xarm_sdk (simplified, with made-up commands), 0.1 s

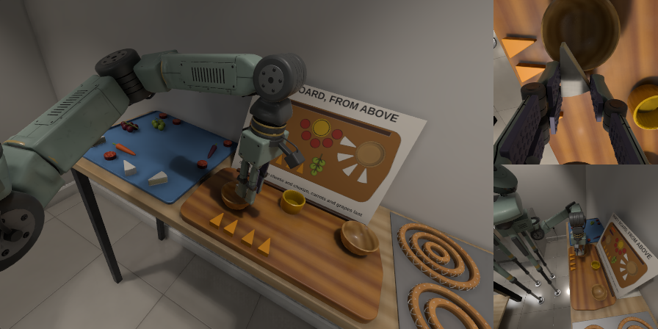R 455 -363 105, 0 1 -100, 82 -57 0, 27. Base. Camera 83 -346 435, 81 1 -58, 13 -98 16
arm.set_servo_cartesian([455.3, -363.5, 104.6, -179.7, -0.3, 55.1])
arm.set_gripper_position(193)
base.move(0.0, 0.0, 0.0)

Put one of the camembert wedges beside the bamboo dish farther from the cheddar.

arm.set_servo_cartesian([436.7, -405.2, 104.8, -180.0, -0.2, 41.4])
arm.set_gripper_position(153)
